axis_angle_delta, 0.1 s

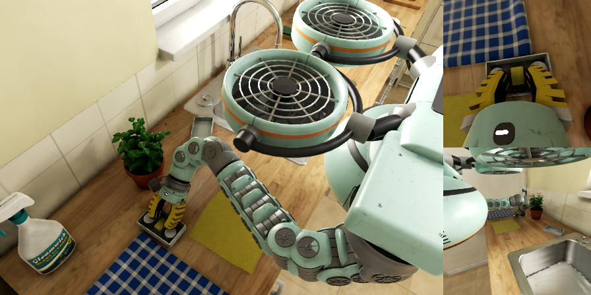R 341 -460 945, 71 1 -71, 0 -100 -1, 31. Camera 600 -97 1725, -55 -36 -76, -56 83 1

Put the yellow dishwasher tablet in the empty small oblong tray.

position: 0.2 0.0 0.0; gripper: 2.9
